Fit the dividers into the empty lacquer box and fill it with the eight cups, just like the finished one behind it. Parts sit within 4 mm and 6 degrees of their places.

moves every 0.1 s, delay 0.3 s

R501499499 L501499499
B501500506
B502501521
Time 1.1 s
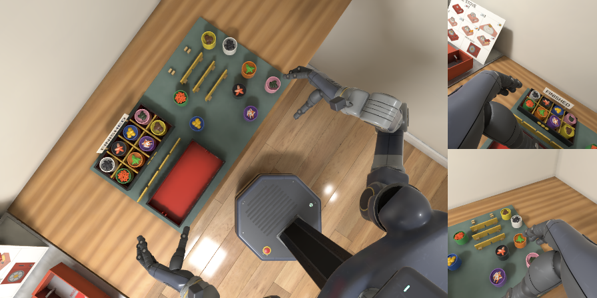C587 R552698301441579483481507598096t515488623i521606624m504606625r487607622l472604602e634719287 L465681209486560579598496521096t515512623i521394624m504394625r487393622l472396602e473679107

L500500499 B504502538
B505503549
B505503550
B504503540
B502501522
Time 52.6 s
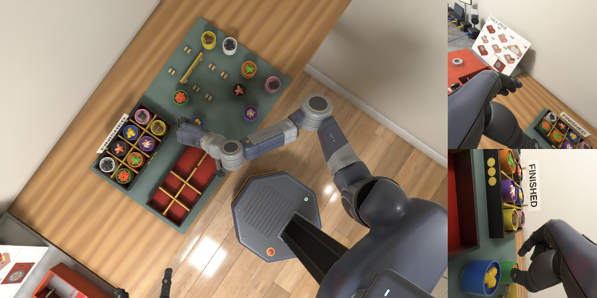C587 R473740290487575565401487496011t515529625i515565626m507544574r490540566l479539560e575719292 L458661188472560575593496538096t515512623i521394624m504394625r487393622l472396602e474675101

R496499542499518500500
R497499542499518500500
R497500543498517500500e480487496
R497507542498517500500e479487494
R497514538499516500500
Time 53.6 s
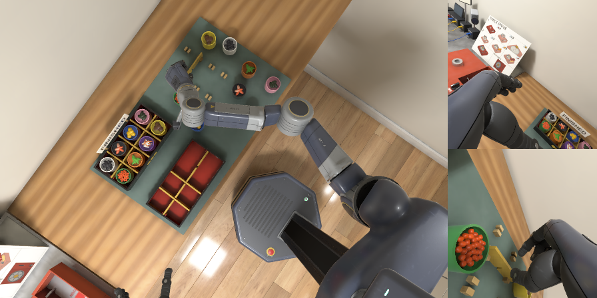C587 R471746334529579554419490557011t515529625i515565626m507544574r490540566l479539560e557711287 L458661188472560575592496538096t515512623i521394624m504394625r487393622l472396602e474675101

hold
R501505500t500505500i500495500
R501511500t500506500i500494500
R501512499i500494500
R501508499t501505500i501494500
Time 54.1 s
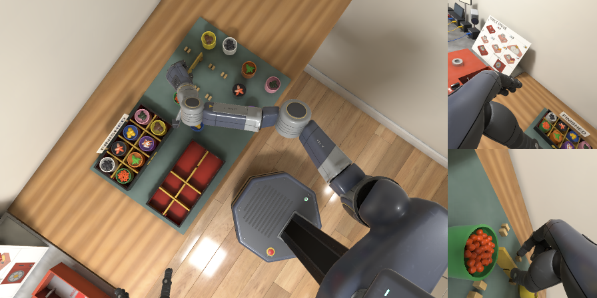C587 R471750335529579554419490558011t515529625i515565626m507544574r490540566l479539560e556712286 L458661188472560575593496538096t515512623i521394624m504394625r487393622l472396602e474675101

R501504499t501505500i501494500
Rt500505500i501494500
Rt500505500i501494500
R501499500t500502499i500496499
Rt501506498i501492497m500500498r500500498l500500499
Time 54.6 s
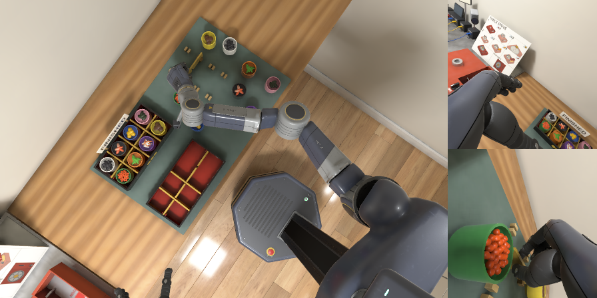C587 R471754335529579554419490558000t515536625i516556626m507544574r490540566l479539560e556714285 L458661188472560575593496538096t515512623i521394624m504394625r487393622l472396602e474675101

R501497500t501510496i501492496m500500497r500500497l501500497
R502488500t501512496i501494497m500500497r500500497
R502476499t501511496m500500497r500500497l501501497
R502463496500498501500i501495498m500500497r500500497l501500497e502486508
R504456490500495500500e506484511
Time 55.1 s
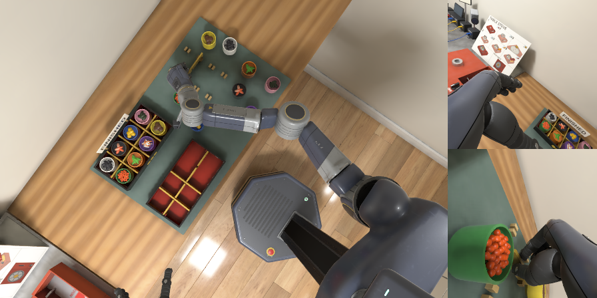C587 R471754335529579554419490558000t515536625i517552626m507544572r490540564l479539558e556714285 L458661188472560575593496538096t515512623i521394624m504394625r487393622l472396602e474675101

R506462479500490500500m500500497r500500497l500500498
R508474470500485500500
R510488465500483500500m500500497r500501497l500501498
R510496464500482500500
R510500465500482500500i501496498m500500497l500501498
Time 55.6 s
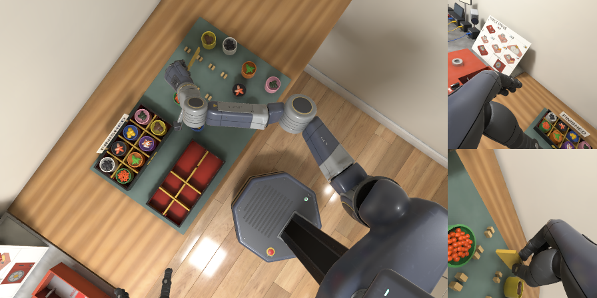C587 R471736330524579556415490551000t515536625i517551625m507544568r490540560l479539554e560709290 L458661188472560575593496538096t515512623i521394624m504394625r487393622l472396602e474675101

R509500465500482500500e520509505
R509500465500482500500t502511497i501496498m500501498r500501499l500501499e518506505
R509500464500482500500e517506504
R510500465500482500500
R509500465500482500500i500496498r499501499
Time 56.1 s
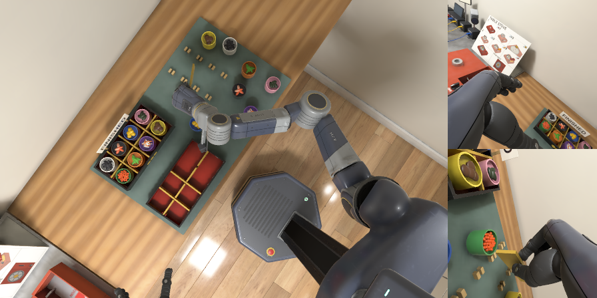C587 R475733311504579562403489520000t515536625i517551625m507544564r490541557l479541552e572714294 L458661188472560575593496538096t515512623i521394624m504394625r487393622l472396602e474675101

R509500466500482500500
R509500466500482500500
R509499465500482500500
R509499465500482500500e511499502
R510500466500482500500e510498502
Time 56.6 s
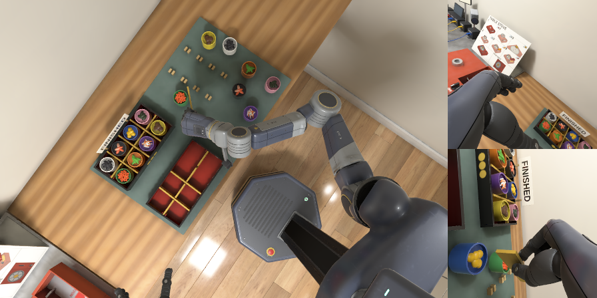C587 R478733291483578560402489486000t515536625i517551625m507545563r490542556l478541551e581718295 L458661188472560575593496538096t515512623i521394624m504394625r487393622l472396602e474675101

R509500466500482500500e509498503
R509500466500482500500
R509499466500482500500
R509499466500482500500
R509501467500482500500
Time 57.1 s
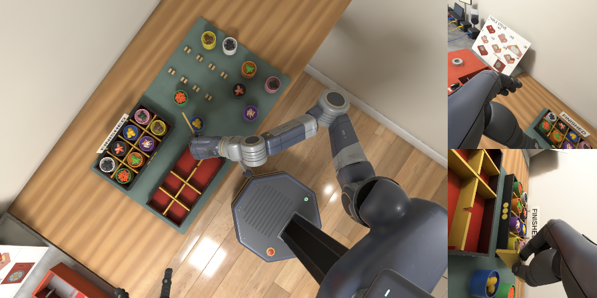C587 R482733272463578551412489453000t515536625i517551625m507545563r490542556l478541551e587719296 L458661188472560575593496538096t515512623i521394624m504394625r487393622l472396602e474675101

R508506468500483500500
R508511470500484500500
R506516478500488500500
R504519488500493500500
R502513495
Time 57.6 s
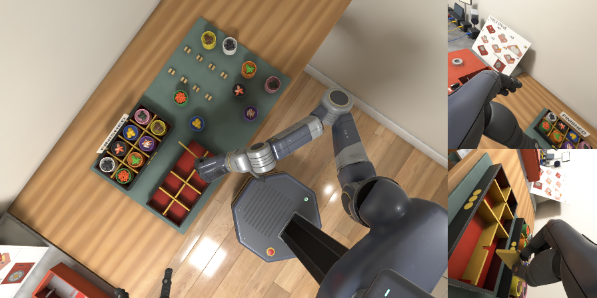C587 R485734253448577537432490427000t515536625i517551625m507545563r490542556l478541551e589718296 L458661188472560575593496538096t515512623i521394624m504394625r487393622l472396602e474675101

hold
hold
hold
R500500499499503495500
R499502498499505492500
